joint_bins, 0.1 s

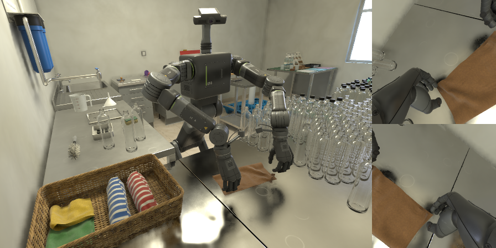R joints 90 50 -122 85 85 -44 49, 482 -299 66, -38 14 -91, 91 -8 -40, 26, tips 15 26 124, 21 67 125, 4 67 125, -13 68 122, -27 70 109. L joints 73 -2 -95 49 71 -64 35, 528 -54 65, -37 15 -92, -86 33 40, 27, tips 15 -26 124, 21 -68 125, 4 -68 125, -12 -68 122, -28 -71 109. Torso joints 362. Base. Camera 944 -806 604, -77 52 -38, 57 82 -4

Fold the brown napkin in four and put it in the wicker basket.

132 132 129 135 122 126 134 85 128 128 128 128 129 128 128 129 128 128 129 128 128 128 128 132 135 129 142 125 125 135 81 128 128 128 128 128 128 128 128 128 128 128 128 128 128 128 128 128 128 128
